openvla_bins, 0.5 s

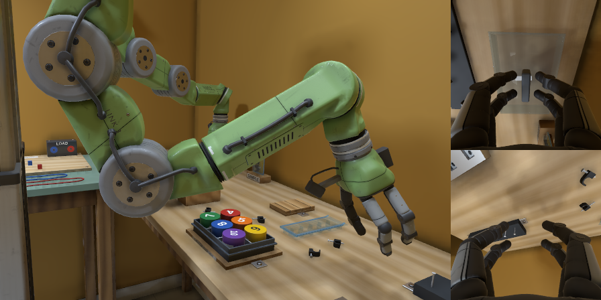R 259 136 568, 40 88 24, -17 -19 97, 55, tips 19 -36 147, 18 35 147, -18 35 146, -18 -35 146. L -24 38 1356, -3 98 19, 87 -6 48, 30, tips 18 23 147, 18 -23 147, -18 -23 147, -18 23 147. Base. Camera 333, 4 -98 -19

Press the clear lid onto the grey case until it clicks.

128 128 128 128 128 128 111 128 128 128 128 128 128 128 128 128 128 128 128 128 129 128 128 128 128 25 128 120 128 128 135 128 128 135 128 128 120 128 128 128 128
